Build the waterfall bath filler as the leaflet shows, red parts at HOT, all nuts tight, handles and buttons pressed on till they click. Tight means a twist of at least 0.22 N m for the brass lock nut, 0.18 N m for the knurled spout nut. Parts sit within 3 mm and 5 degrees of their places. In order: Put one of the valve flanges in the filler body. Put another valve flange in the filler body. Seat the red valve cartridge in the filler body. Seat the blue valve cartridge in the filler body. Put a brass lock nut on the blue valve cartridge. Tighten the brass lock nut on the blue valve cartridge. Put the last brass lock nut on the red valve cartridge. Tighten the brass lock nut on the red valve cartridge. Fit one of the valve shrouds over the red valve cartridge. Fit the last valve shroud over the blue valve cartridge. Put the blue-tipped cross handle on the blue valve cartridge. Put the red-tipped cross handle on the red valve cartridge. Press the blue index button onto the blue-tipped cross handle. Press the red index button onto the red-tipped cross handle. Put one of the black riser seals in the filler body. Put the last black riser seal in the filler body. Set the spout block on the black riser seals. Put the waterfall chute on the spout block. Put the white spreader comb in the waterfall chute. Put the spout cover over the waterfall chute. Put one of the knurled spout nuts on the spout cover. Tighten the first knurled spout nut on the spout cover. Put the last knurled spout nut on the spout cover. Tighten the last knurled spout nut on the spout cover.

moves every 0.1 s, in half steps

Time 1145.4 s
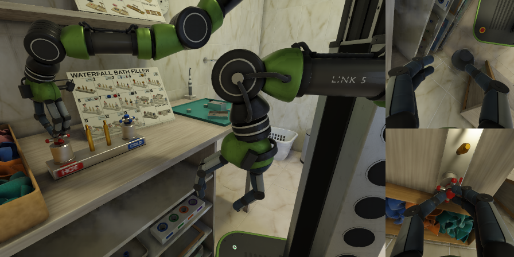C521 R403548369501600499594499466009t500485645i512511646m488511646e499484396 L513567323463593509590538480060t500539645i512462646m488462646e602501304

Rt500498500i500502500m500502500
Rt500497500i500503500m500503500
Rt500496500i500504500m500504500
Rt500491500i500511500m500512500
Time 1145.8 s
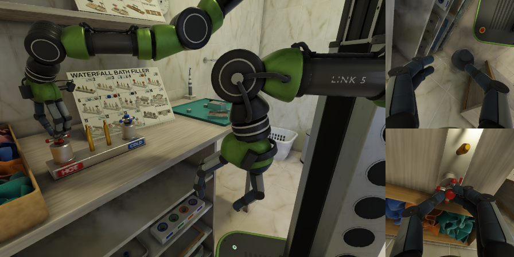C521 R403548369501600499594499466016t500481645i512515646m488515646e499484396 L513567323463593509590538480060t500539645i512462646m488462646e602501304

Rt500492501i500512501m500512501
Rt500494501
hold
Rt500498500i500502500
R502496502m500502500
Rm500502500
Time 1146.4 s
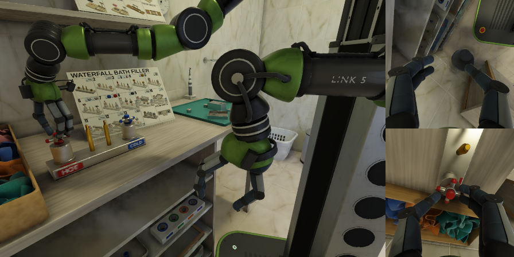C521 R403548369501600499594499466035t500473645i512526647m488525647e499484396 L513567323463593509590538480060t500539645i512462646m488462646e602501304

R504480504
R508460507500502500500
R524446528500512500500
R550446558500524500500
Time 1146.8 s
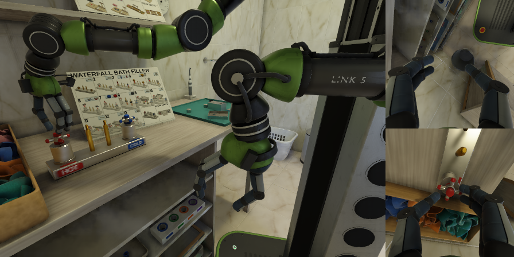C521 R404543370501600499593499464036t500473645i512526647m488526647e500486397 L513567323463593509591538480060t500539645i512462646m488462646e602501304

R574458590500538500500
R592476611500548500500
R603494624500554498500
R607504628500556498500
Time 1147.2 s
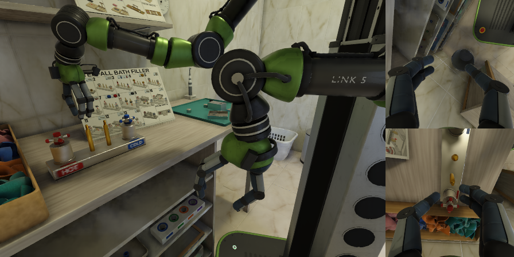C521 R416538386500600499583500444036t500473645i512526647m488526647e511499404 L513567323463593509590538480060t500539645i512462646m488462646e602501304

R607510630500556498500
R607514628500556498500
R607514628502556498500
R607514628502556498500
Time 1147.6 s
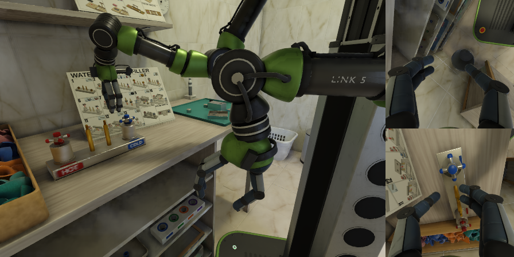C521 R432540407500600499562499422036t500473645i512526647m488526647e524509413 L513567323463593509591538480060t500539645i512462646m488462646e602501304

R607514630502556498500
R607514630500556498500
R605516630500556498500
R605514628500556498500
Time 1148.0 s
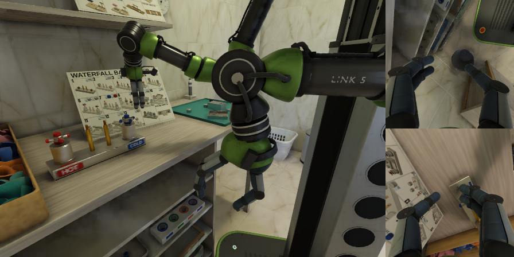C521 R448543428500600498535499406036t500473645i512526647m488526647e536515421 L513567323463593509590538480060t500539645i512462646m488462646e602501304

R605514628502558498500
R607514628502558498500
R607514628502556498500
R607514628502556498500
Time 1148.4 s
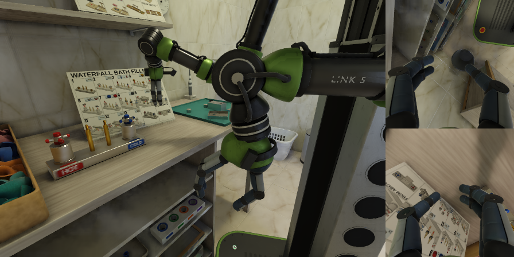C521 R464545449500600499505499400036t500473645i512526647m488526647e546519426 L513567323463593509590538480060t500539645i512462646m488462646e602501304

R605514626502556498500
R605516626502556498500
R605516626500556500500
R605514628500556500500
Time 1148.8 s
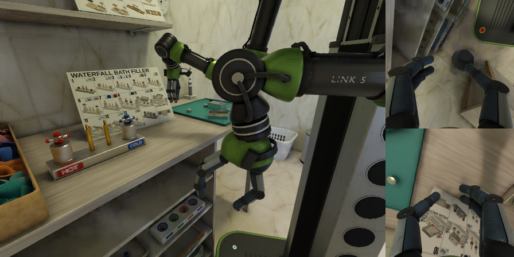C521 R480547469500600499474499403036t500473645i512526647m488526647e554520429 L513567323463593509590538480060t500539645i512462646m488462646e602501304

R605514628502556500500
R605514628502556498500
R605514626502556498500
R605514628502556498500
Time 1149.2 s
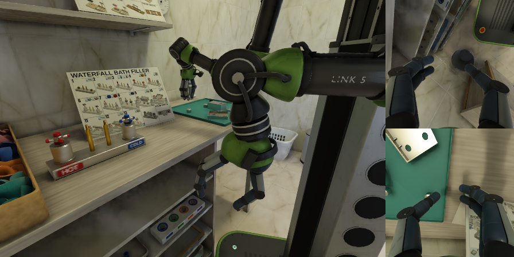C521 R497550490499600499446498416036t500473645i512526647m488526647e556520432 L513567323463593509590538480060t500539645i512462646m488462646e602501304

R605514628502556498500
R605514628502556498500
R605514628502556498500
R605514628502556498500
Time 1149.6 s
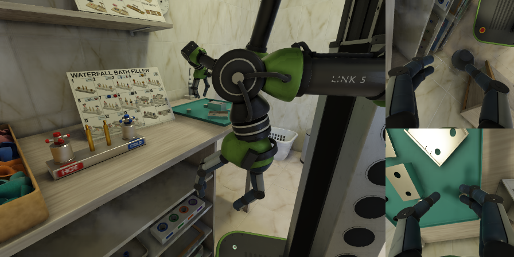C521 R513552511499600499423499437036t500473645i512526647m488526647e555519439 L513567323463593509590538480060t500539645i512462646m488462646e602501304

R605514628502556498500
R605514628500556498500
R605514628500556498500
R605512628502556498500
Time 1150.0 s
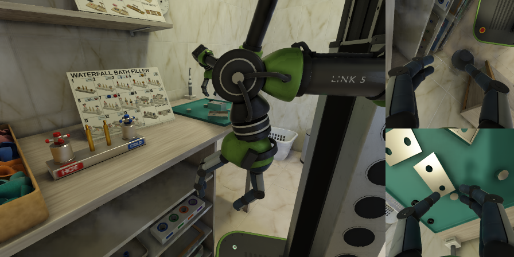C521 R529555532499600499407499464036t500473645i512526647m488526647e553516452 L513567323463593509590538480060t500539645i512462646m488462646e602501304

R603514624502554498500
R601516620502552500500
R588524605502546500500
R574530586502538500500
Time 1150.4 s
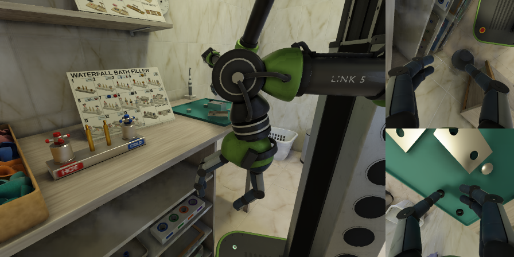C521 R544558552499600499400499492036t500473645i512526647m488526647e554509469 L513567324463593508590538480060t500539645i512462646m488462646e602501304

R550534556502526498500
R528532530
R511526511
R504516502
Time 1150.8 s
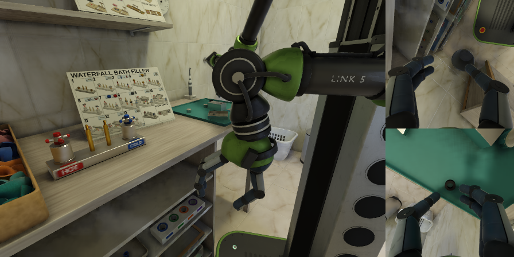C521 R550563559500600499400500503036t500473645i512526647m488526647e555504477 L514567324463593508590538480060t500539645i512462646m488462646e602501304

hold
R500502498
hold
hold
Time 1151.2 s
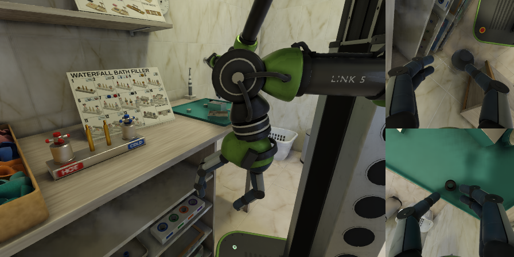C521 R550565560500600500400500503036t500473645i512526647m488526647e555504477 L513567323463593508590538480060t500539645i512462646m488462646e602501304

hold
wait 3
R500498494
R498498494
hold
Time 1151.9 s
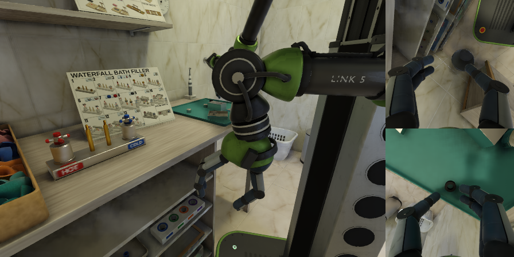C521 R550565559500600500400500503036t500473645i512526647m488526647e555505476 L513567324463593508590538480060t500539645i512462646m488462646e602501304

hold
hold
R500508498
R500518498
R500534498
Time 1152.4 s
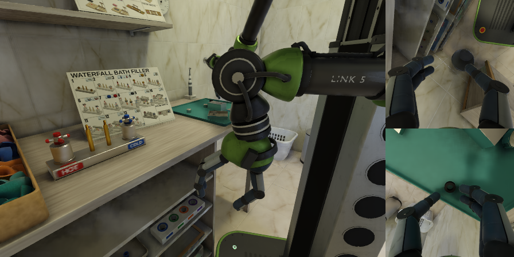C521 R550566559500600500400500503036t500473645i512526647m488526647e555505476 L513567323463593508590538480060t500539645i512462646m488462646e602501304

R500542498
R502544498500502500500
R502538498
R502526498
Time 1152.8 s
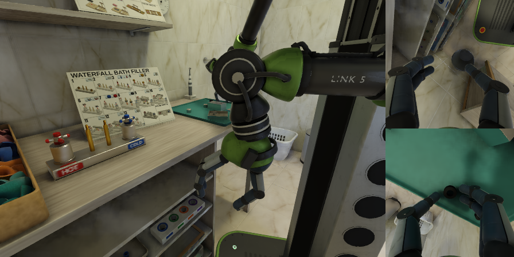C521 R550572559500600500400500504036t500473645i512526647m488526647e554504477 L513567323463593508590538480060t500539645i512462646m488462646e602501304

R500516498
hold
hold
hold
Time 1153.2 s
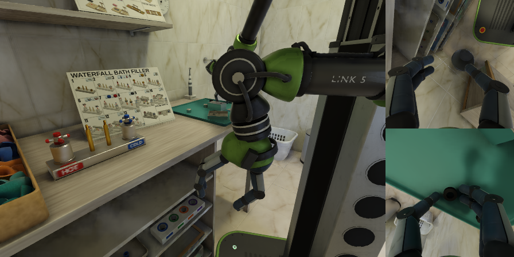C521 R550574559500600500400500504036t500473645i512526646m488526646e554503478 L514567323463593508590538480060t500539645i512462646m488462646e602501304

Rt500504500i500496500m500496500
Ri500495500m500495500
Rt500505500
Rt500504500i500495500m500495500
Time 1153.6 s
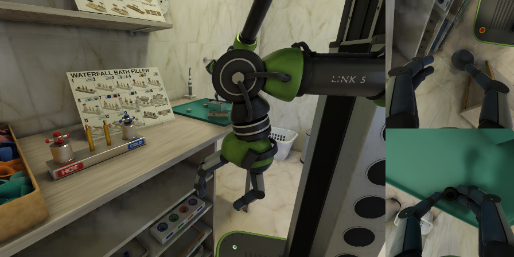C521 R550574559500600500400500504029t500476645i512522646m488522646e554503478 L514567323463593508590538480060t500539645i512462646m488462646e602501304

Rt500504500i500495500m500495500
Rt500504500
Rt500504500i500495500m500495500
Rt500499500i500495500m500495500
Rt500501500i500499500m500499500
Rt500505499i500498499m500498499
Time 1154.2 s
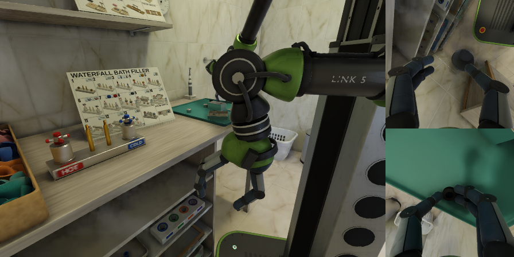C521 R550574559500600500400500504022t500477645i512517647m488517647e554503478 L513567323463593508590538480060t500539645i512462646m488462646e602501304

R502502496t500509497i500497498m500497498
R500498496i500496498m500496498
R500492496i500495499m500495499
R500484496i500495499m500495499
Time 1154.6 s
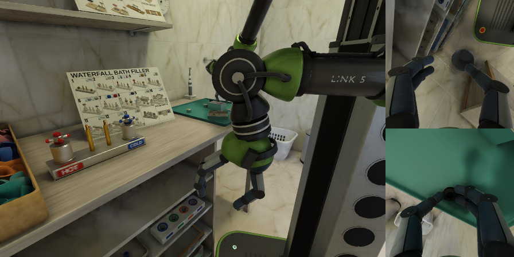C521 R550574559500600500400500504020t500480644i512517646m488518646e554504477 L513567324463593508590538480060t500539645i512462646m488462646e602501304

R500476496t500506499
R495464492500496502500i500494498m500494498
R487454483500492502500
R469446460500482500500
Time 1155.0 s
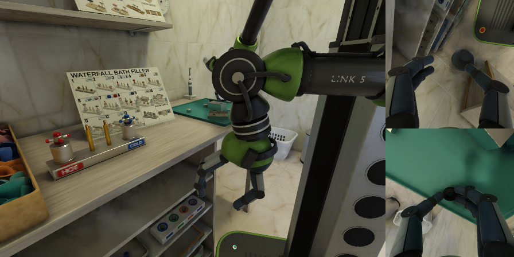C521 R549569558499600500400499502020t500480645i512517646m488517646e555505476 L513567323463593508590538480060t500539645i512462646m488462646e602501304

R451444434500472500500
R429448408500462500500
R414456389500454500500
R407464379500448500500
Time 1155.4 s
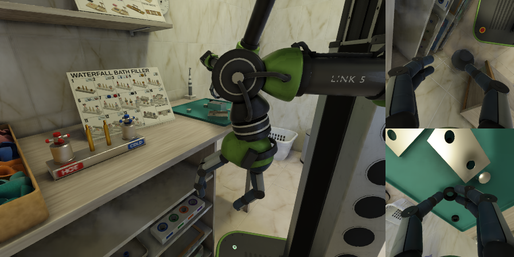C521 R538561543499600500402499481020t500480645i512517646m488517646e554512463 L513567323463593508590538480060t500539645i512462646m488462646e602501304

R403470372500446500500
R403474372498444500500
R401476372498446500500
R401476372498446500500
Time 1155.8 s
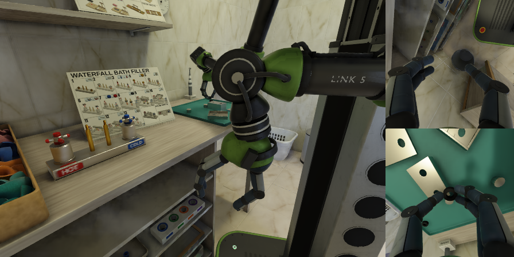C521 R522557523500600500412500452020t500480645i512517646m488517646e554518446 L513567323463593508590538480060t500539645i512462646m488462646e602501304

R401478372498446500500
R401478372498444502500
R401478372500444502500
R401476374500444502500
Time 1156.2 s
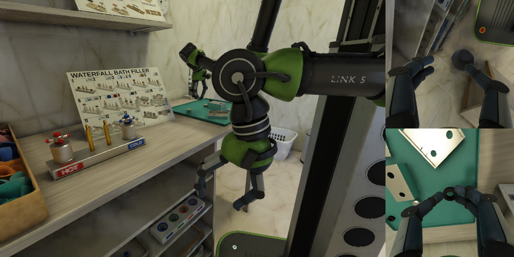C521 R508554505500600500428500431020t500480645i512517646m488517646e556520436 L513567323463593508590538480060t500539645i512462646m488462646e602501304

R401476374498446502500
R401476374498446502500
R401478374498446500500
R401478372498444500500
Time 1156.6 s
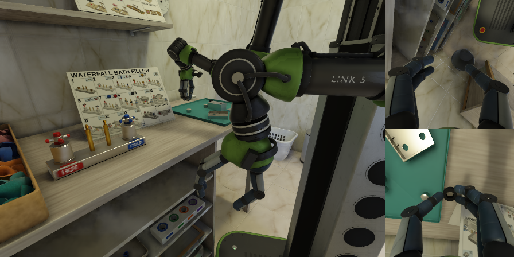C521 R491549482501600500455500410020t500480645i512517646m488517646e557520430 L513567323463593508590538480060t500539645i512462646m488462646e602501304

R399476372498444502500
R399476372498444502500
R399476374498446502500
R399478374498446502500
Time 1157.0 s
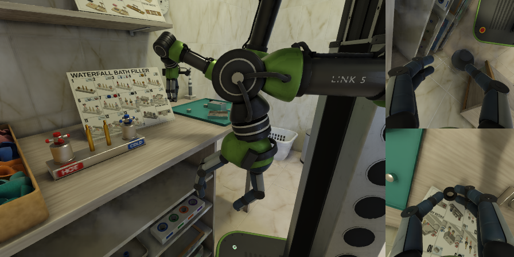C521 R476546462501600500485500401020t500480645i512517646m488517646e553520428 L513567323463593508590538480060t500539645i512462646m488462646e602501304

R399478374498446502500
R399476372498444502500
R399476372498444502500
R401476372500444500500
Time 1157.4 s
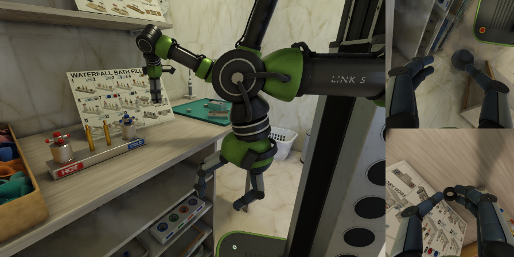C521 R460542441501600500515500401020t500480645i512517646m488517646e544518425 L513567323463593508590538480060t500539645i512462646m488462646e602501304

R401476374500446502500
R401476374498446502500
R401476374498446502500
R401476374498444502500
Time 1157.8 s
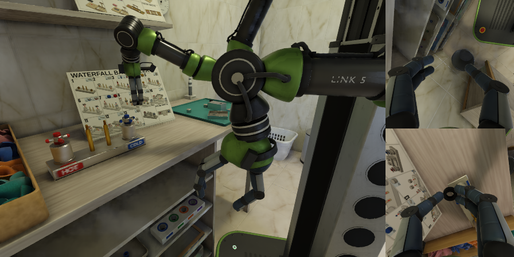C521 R444539421501600500544500410020t500480645i512517646m488517646e532514419 L513567323463593508590538480060t500539645i512462646m488462646e602501304

R401476374498444502500
R401476374500444502500
R403480374500446502500
R405488379498448502500
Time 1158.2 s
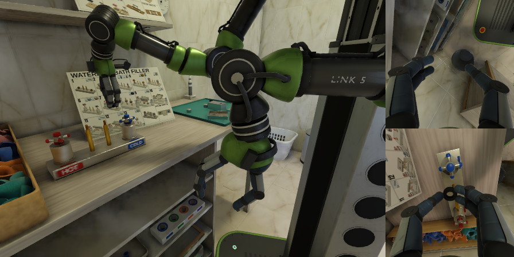C521 R428536400501600501569500428020t500480645i512517646m488517646e521507411 L513567323463593508590538480060t500539645i512462646m488462646e602501304

R410498385498450502500
R427516406498458502500
R447534432498470502500
R469542462498482502500
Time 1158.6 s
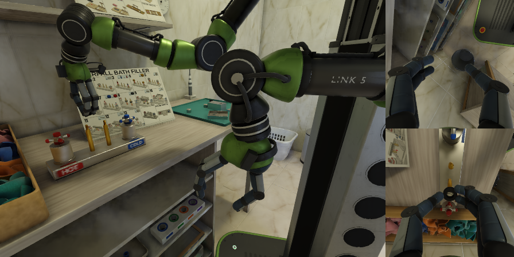C521 R417538385501600500584499445020t500480645i512517646m488517646e512500404 L513567323463593509590538480060t500539645i512462646m488462646e602501304

R485538483
R496526496
R500514500
hold
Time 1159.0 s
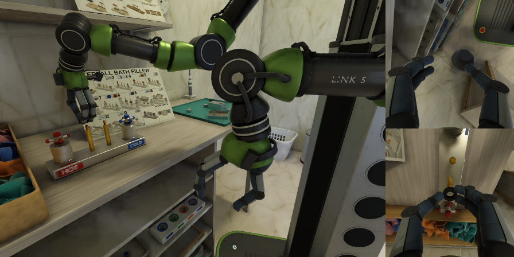C521 R416543384500600500585499447020t500480645i512517646m488517646e511499403 L513567323463593509590538480060t500539645i512462646m488462646e602501304

hold
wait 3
R504500502
R506500504
hold
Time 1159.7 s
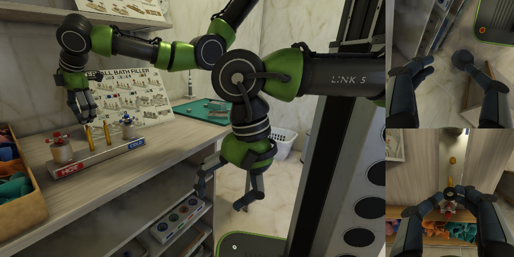C521 R416543384500600499585499447020t500480645i512517646m488517646e511499404 L513567323463593509590538480060t500539645i512462646m488462646e602501304

hold
hold
hold
R504500502
R506502504
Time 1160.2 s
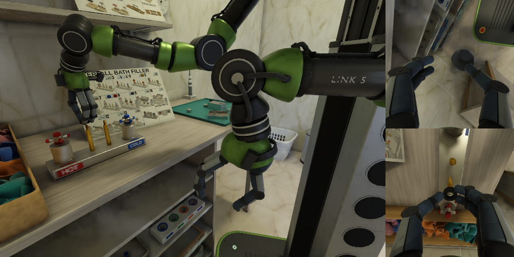C521 R416543384500600499585499447020t500480645i512517646m488517646e511499404 L513567323463593509590538480060t500539645i512462646m488462646e602501304

R506506504
R504510504
R504512502
R504512502
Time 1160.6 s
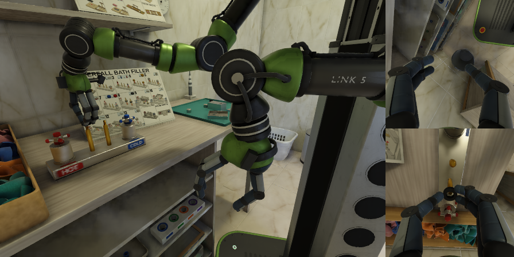C521 R416545385500600499585499447020t500480645i512517646m488517646e512500404 L513567323463593509590538480060t500539645i512462646m488462646e602501304

R502514500
R502514500
R502514500
R502514500500500500500
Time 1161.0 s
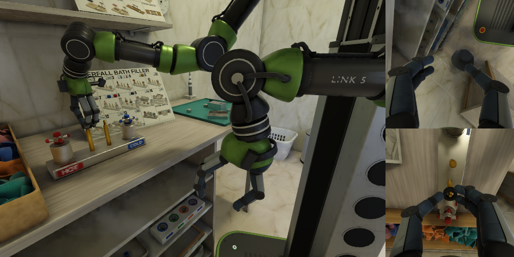C521 R416548385500600500585499447020t500480645i512517646m488517646e512500404 L513567323463593509590538480060t500539645i512462646m488462646e602501304

R502514502
R502514502
R502512502
R502514500
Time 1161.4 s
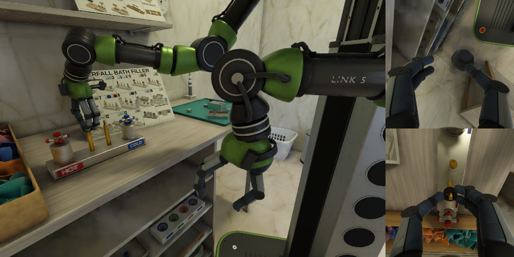C521 R416550385501600500585499447020t500480645i512517646m488517646e512500404 L513567323463593509590538480060t500539645i512462646m488462646e602501304

R502514500
R504516502
R502514502
R504514502
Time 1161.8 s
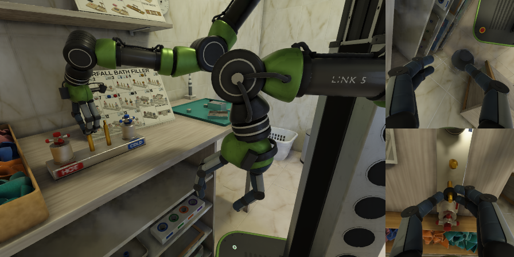C521 R416552384501600499585499447020t500480645i512517646m488517646e512500404 L513567323463593509591538480060t500539645i512462646m488462646e602501304

R504516502
R504516502
R502516502
R502514502
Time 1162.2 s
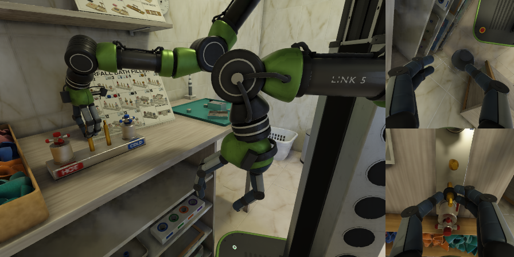C521 R416555384501600499585499447020t500480645i512516646m488517646e513500404 L513567323463593509590538480060t500539645i512462646m488462646e602501304

R502514502
R504514502
R504514502
R502514504
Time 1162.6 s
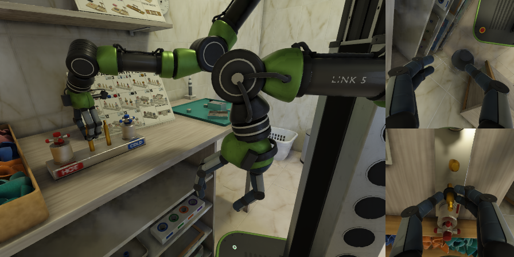C521 R416557384500600500585499447020t500480645i512516646m488517646e513500404 L513567323463593509590538480060t500539645i512462646m488462646e602501304

R502516504
R502516502
R504514502
R504514502
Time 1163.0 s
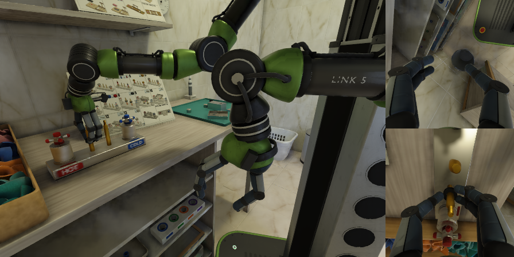C521 R416560384501600500585499447020t500480645i512516646m488517646e512500404 L513567323463593509590538480060t500539645i512462646m488462646e602501304

R504514502
R504516502
R502516502
R502516502
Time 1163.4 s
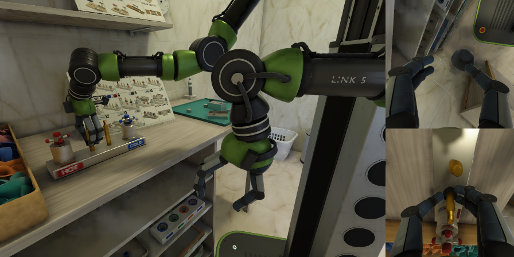C521 R416562384501600500585499447020t500480645i512516646m488517646e512500404 L513567323463593509590538480060t500539645i512462646m488462646e602501304

R502514502
R504514502
R504514502
R504516502
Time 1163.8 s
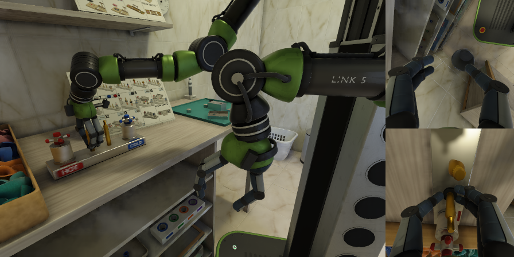C521 R416565384500600500585499447020t500480645i512516646m488517646e512500404 L513567323463593509590538480060t500539645i512462646m488462646e602501304

R502516502
R502516502
R502514502
R504514502
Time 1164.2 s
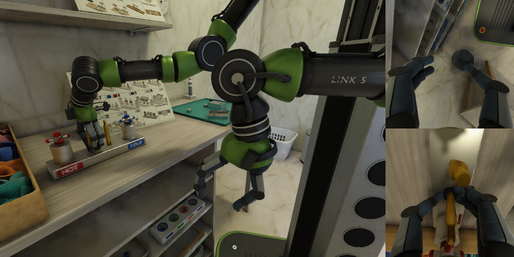C521 R416567384501600499585499447020t500480645i512516646m488517646e512500404 L513567323463593509590538480060t500539645i512462646m488462646e602501304

R504510502
hold
R502498502
hold
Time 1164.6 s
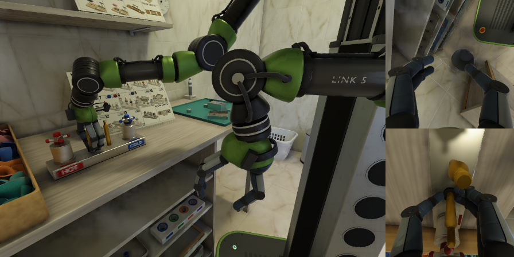C521 R416568384500600500585500447020t500480645i512516646m488517646e512500404 L513567323463593509590538480060t500539645i512462646m488462646e602501304

hold
hold
hold
hold
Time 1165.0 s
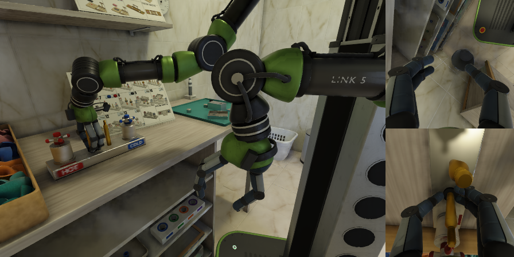C521 R416568384501600500585499447020t500480645i512516646m488517646e512500404 L513567323463593509590538480060t500539645i512462646m488462646e602501304

Rt500505499i500496499m500495499
Rt500502500i500499500m500498500
Rt500499500i500501500m500501500
R504500502t500498500i500502500m500502500
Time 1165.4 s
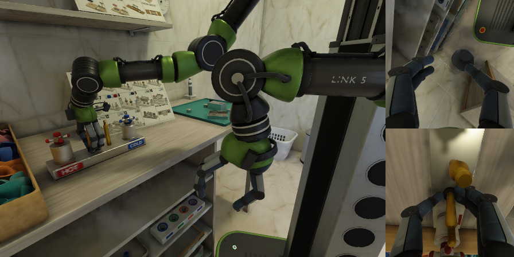C521 R416568384501600500585499447022t500479645i512518647m488519647e512500404 L513567323463593509590538480060t500539645i512462646m488462646e602501304

Rt500497500i500503500m500503500
Rt500496500i500504500m500504500
Rt500493500i500507500m500506500
Rt500492500
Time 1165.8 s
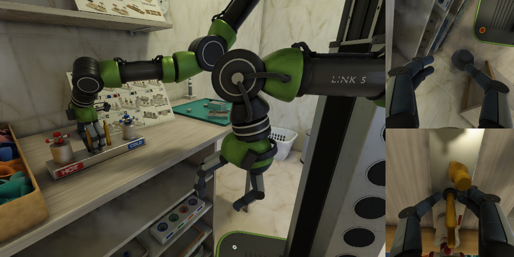C521 R417568385500600500585499447032t500474645i512523647m488523647e512500404 L513567323463593509590538480060t500539645i512462646m488462646e602501304

Rt500493500
Rt500495500m500502500
Rm500502500
R502498502t500500501
R502492502t500502500i500499500m500499500
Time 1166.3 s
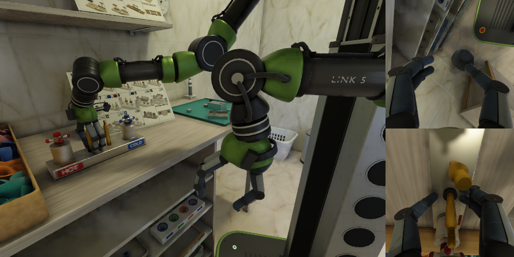C521 R417568385501600500585499447040t500469645i512525647m488526647e512500404 L513567323463593509590538480060t500539645i512462646m488462646e602501304

R502474502t500505499i500496499m500496499
R502450502t500508498i500495499m500494499
R506414506500506500500t500502500i500502500m500501500
R511386513500514500500
